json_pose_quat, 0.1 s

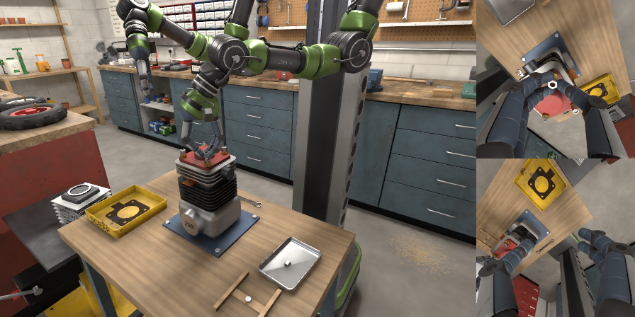R 535 -335 385, 0 0 -100, -59 -81 0, 70, tips 0 -45 145, 12 43 147, -12 43 146. L 591 -56 270, 0 0 -100, 79 -61 0, 1, tips 0 9 145, 12 -10 146, -12 -7 147. Base. Camera 1027 395 549, -70 -56 -44, -61 79 -4
{"right": {"position": [0.535, -0.335, 0.385], "rotation": [0.001, -0.950, 0.312, -0.001], "gripper": 0.070, "thumb": [0.000, -0.045, 0.145], "index": [0.012, 0.043, 0.147], "middle": [-0.012, 0.043, 0.146]}, "left": {"position": [0.591, -0.056, 0.270], "rotation": [0.002, 0.899, 0.439, 0.001], "gripper": 0.001, "thumb": [0.000, 0.009, 0.145], "index": [0.012, -0.010, 0.146], "middle": [-0.012, -0.007, 0.147]}, "base": [0.000, 0.000, 0.000]}

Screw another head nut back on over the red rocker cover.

{"left": {"position": [0.591, -0.056, 0.267], "gripper": 0.000, "thumb": [0.000, 0.002, 0.143], "index": [0.012, -0.005, 0.144], "middle": [-0.012, -0.002, 0.144]}}
